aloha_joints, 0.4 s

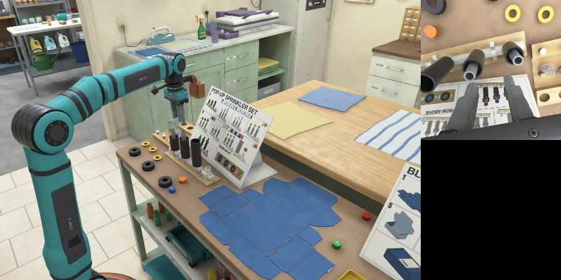R joints 3 1 92 0 88 19, 663 -30 212, 0 0 -100, 38 92 0, 35. Base. Camera -327 -784 793, 74 45 -49, 50 -87 -4
[0.050, 0.009, 1.600, 0.000, 1.529, 0.340, 0.31, 0.000, 0.000, 0.000]

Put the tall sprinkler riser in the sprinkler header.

[-0.075, 0.148, 1.410, 0.002, 1.581, 0.465, 0.31, 0.000, 0.000, 0.000]
